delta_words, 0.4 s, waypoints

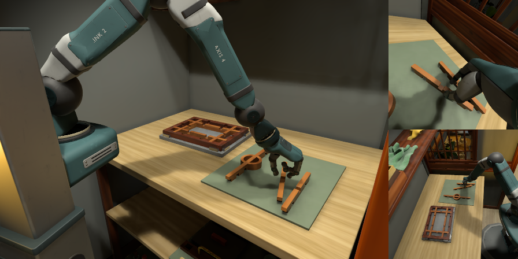R 250 393 640, 2 96 27, 95 7 -30, 12, tips 15 28 124, 16 66 126, 6 44 74. Base. Camera 452, -1 36 93, 100 3 0

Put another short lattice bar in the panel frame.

R right 1 down 32 tipaway 0 close 1t500500500i500500500m500499499 B500500500
